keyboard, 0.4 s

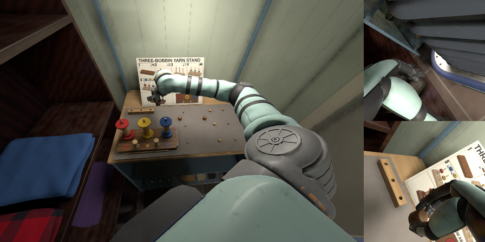R -113 458 498, 1 100 0, -53 1 85, 17, tips 13 26 104, 20 55 105, 4 55 105. L -212 970 -208, 4 96 -28, 13 -28 -95, 81, tips 13 10 103, 18 -89 104, 3 -90 105. Base. Head -36 48. Camera 1437, 3 77 63, 100 -3 0

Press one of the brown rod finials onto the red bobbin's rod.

R> a67 r23 s23 q16 x15
